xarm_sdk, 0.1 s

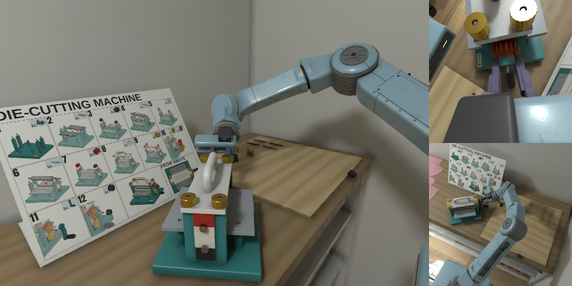R 572 128 95, -46 68 -56, 82 57 1, 23. Base. Camera 228 539 336, 64 -70 -32, -75 -66 -3
arm.set_servo_cartesian([572.0, 127.9, 94.6, 178.9, -55.8, 125.5])
arm.set_gripper_position(266)
base.move(0.0, 0.0, 0.0)

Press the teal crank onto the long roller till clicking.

arm.set_servo_cartesian([569.3, 132.1, 94.6, 178.9, -56.0, 125.5])
arm.set_gripper_position(153)
